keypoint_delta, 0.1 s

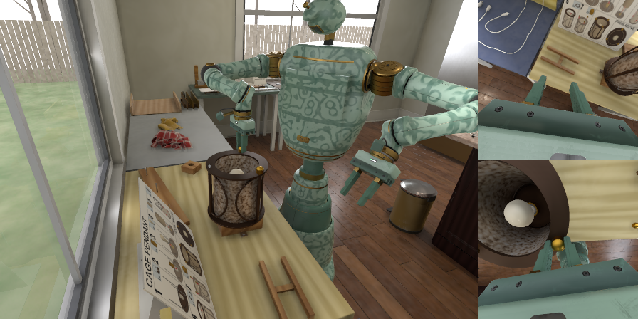R 17 430 952, 0 100 0, -47 0 88, 24. L 317 414 610, -55 78 -30, -48 0 88, 47. Base. Camera 698, 1 45 89, 100 -2 0

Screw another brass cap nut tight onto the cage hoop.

R501499500504501490494501509 L500500500 B500500500
